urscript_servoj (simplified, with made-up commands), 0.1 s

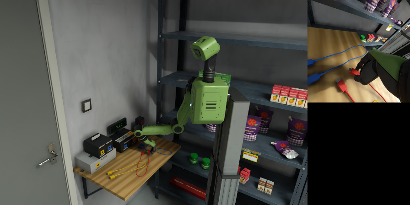R joints 13 10 72 -114 170, 375 -289 37, 13 -7 -99, -99 -12 -12, 10, tips 14 34 124, 22 62 126, 3 57 125, -13 54 122. Torso joints 892. Base. Camera 382 1212 1057, -2 -93 -38, -100 2 1
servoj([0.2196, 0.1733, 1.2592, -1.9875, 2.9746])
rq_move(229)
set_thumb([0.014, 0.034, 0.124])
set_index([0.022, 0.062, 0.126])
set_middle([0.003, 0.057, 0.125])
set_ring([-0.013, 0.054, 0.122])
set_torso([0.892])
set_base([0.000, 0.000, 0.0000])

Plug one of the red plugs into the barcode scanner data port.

servoj([0.1277, 0.1853, 1.4659, -1.9837, 2.9735])
rq_move(255)
set_thumb([0.016, 0.051, 0.119])
set_index([0.021, 0.048, 0.122])
set_middle([0.004, 0.052, 0.123])
set_ring([-0.012, 0.054, 0.122])
set_base([0.000, 0.000, -0.0001])
